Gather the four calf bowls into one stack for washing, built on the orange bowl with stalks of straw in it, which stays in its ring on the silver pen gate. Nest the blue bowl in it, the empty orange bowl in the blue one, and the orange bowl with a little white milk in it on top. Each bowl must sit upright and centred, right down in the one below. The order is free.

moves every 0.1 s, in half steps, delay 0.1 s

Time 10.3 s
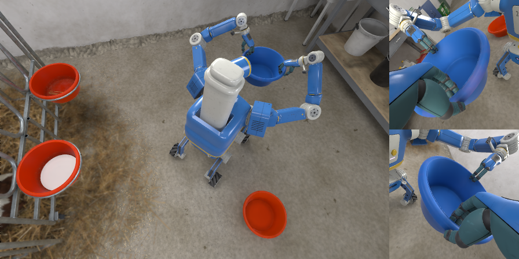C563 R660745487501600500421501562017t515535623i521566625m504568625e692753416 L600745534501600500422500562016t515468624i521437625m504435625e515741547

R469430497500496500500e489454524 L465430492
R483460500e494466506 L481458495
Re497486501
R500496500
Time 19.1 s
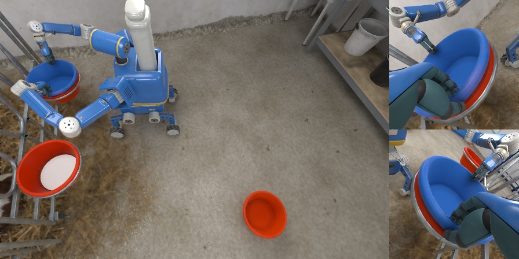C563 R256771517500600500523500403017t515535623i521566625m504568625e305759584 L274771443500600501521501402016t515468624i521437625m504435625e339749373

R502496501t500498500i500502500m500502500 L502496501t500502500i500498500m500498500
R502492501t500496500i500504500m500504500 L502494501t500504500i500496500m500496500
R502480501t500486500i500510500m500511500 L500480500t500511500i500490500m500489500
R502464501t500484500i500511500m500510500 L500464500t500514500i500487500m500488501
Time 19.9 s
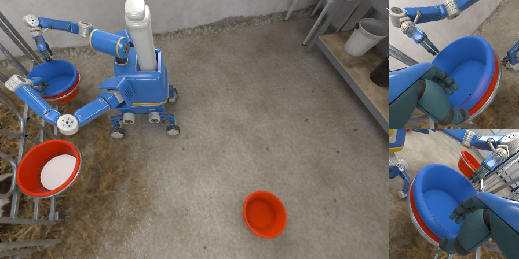C563 R257759517500600500523500403044t515518624i521576625m504577625e304753582 L274759443500600501521501402044t515483624i521424625m504424626e337746375

R577446515500510500500 L553446513498508499500e512474496
R597474520500512500500 L565472513500510500500e524482485
R605492521500514500500 L572490513500512500500
R600496519498512499500 L567496514500512500500
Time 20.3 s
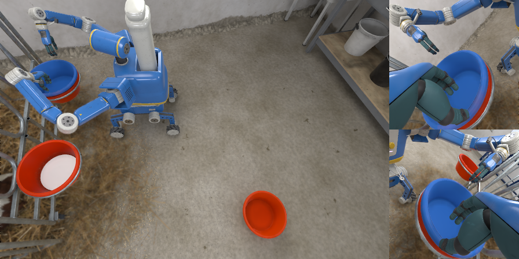C563 R273750520499600501516501401044t515517624i521576625m504576625e308749590 L285750445499600500515500401044t515483624i521424625m504424626e339740375

R586496516499510497500 L557496512500510500500
R570496512499508497500 L545496510500508500500
R542496507 L526496505
hold
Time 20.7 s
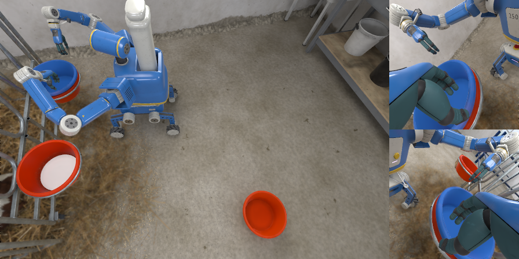C563 R289750523500600500509500400044t515517624i521576625m504576625e317750601 L295750447499600500509500400044t515483624i521424625m504424626e344740372

hold
L502498501
hold
B500501501
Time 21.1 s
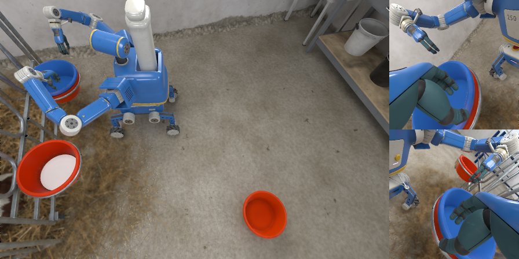C563 R290749523500600500509500400044t515517624i521576625m504576625e318750602 L296750447499600500508500400044t515483624i521424625m504424626e344740371

B501503505
B503506509
R501498498 B504510514
B506514519
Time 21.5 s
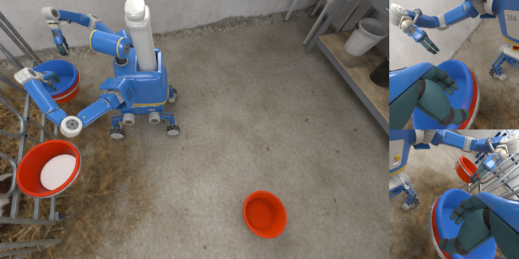C563 R288749520500600500511500401044t515517624i521576625m504576625e316750600 L296749444499600500510500401044t515483624i521424625m504424626e345740369

L501498496 B507518525
B508521530
B509525535
B510528539
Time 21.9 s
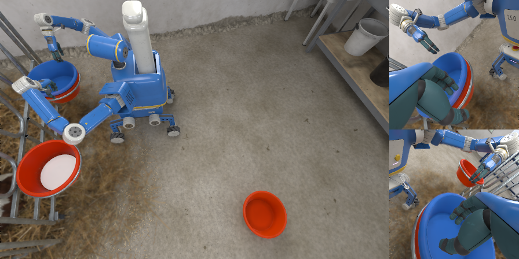C563 R285750503500600500518500402044t515517624i521576625m504576625e307750586 L298750428499600500518500402044t515483624i521424625m504424626e352740358

B511531544
B512534548
B514538553
B515541557
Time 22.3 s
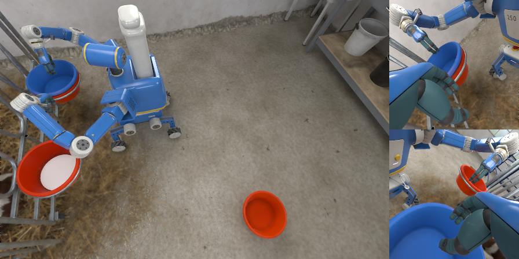C563 R281750474500600500531500405044t515517624i521576625m504576625e293750561 L305749401499600500530500405044t515483624i521424625m504424626e366740340

B515543561
B516546565
B517549568
B518552572
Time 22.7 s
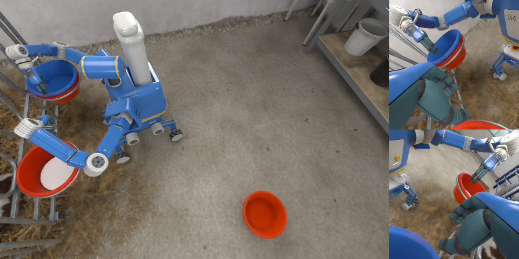C563 R283749433500600500547499412044t515517624i521576625m504576625e279750522 L319749366499600500547500412044t515483624i521424625m504424626e390740318

B518554574
B518556578
B518558581
B519559583
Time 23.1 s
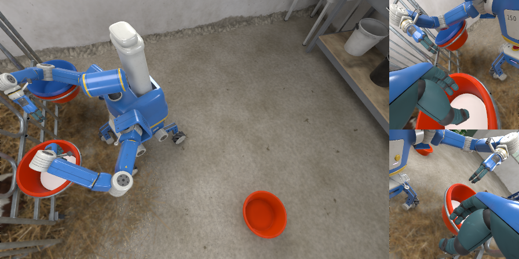C563 R295749385500600500565500424044t515517624i521576625m504576625e272750472 L344749327499600500565500424044t515483624i521424625m504424626e423740296

B520561586
B521562588
B521563589
L492506499501500498500 B521563588
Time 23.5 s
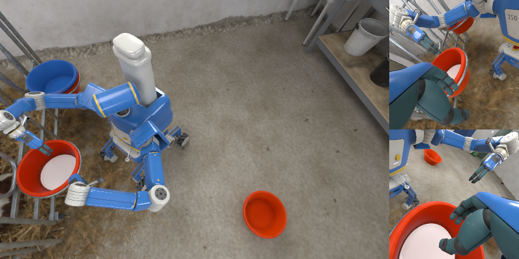C563 R322748336500600500582500443044t515517624i521576625m504576625e276751415 L384749292499600500582501442044t515483624i521424625m504424626e465740281

B521565590
L494504498 B521566591
B521565589
B520565590
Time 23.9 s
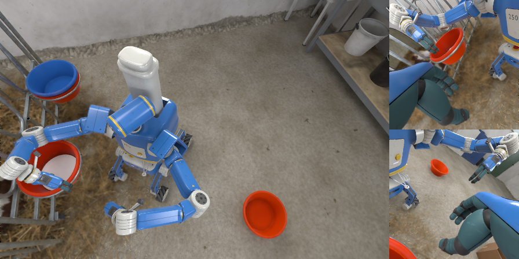C563 R359750291501600500594499466044t515517624i521576625m504576625e296752358 L431750265500600500594500466044t515483624i521424625m504424626e512740275

B520564589
B520565589
B520566590
B520565589
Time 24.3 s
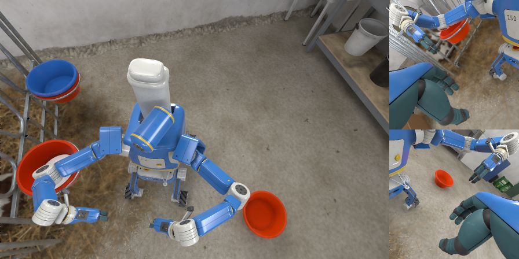C563 R408750259500600500600500491044t515517624i521576625m504576625e331750306 L484750252500600500600500491044t515483624i521424625m504424626e562740284

B520564588
B519560584
B519560584
B519557580
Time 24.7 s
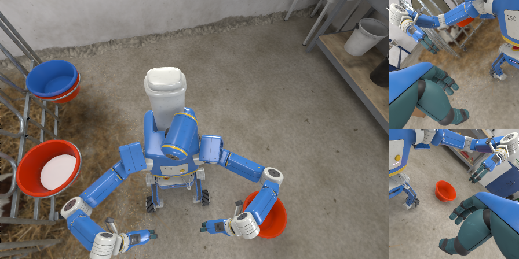C563 R463750241500600500599500516044t515517624i521576625m504576625e376750267 L538750253500600500599500516044t515483624i521424625m504424626e605740304

B519556579
B517554575
B517552572
B517549569
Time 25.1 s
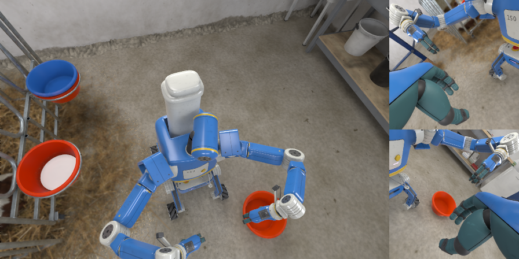C563 R513750237500600500592500538044t515517624i521576625m504576625e424750242 L584750266500600500593500538044t515483624i521424625m504424626e639740331

B516547566
B515544561
B514541558
B514539555
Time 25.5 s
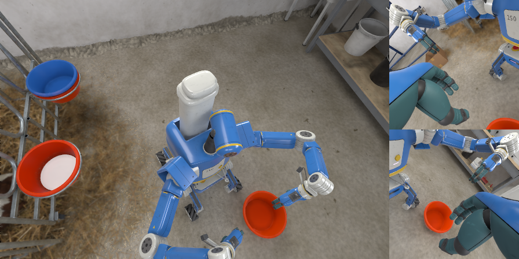C563 R555749242500600500584500555044t515517624i521576625m504576625e467750231 L619750284500600500584500554044t515483624i521424625m504424626e661740359

B512535550
B512532546
L497496501 B511529541
B510526536
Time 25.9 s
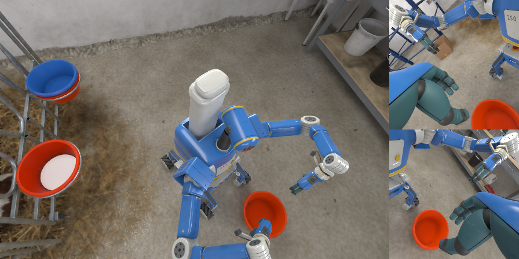C563 R586749251500600500575500566044t515517624i521576625m504576625e502750227 L643750302500600499575501566044t515483624i521424625m504424626e675740383

B508522531
B507518527
B505515521
B504512516
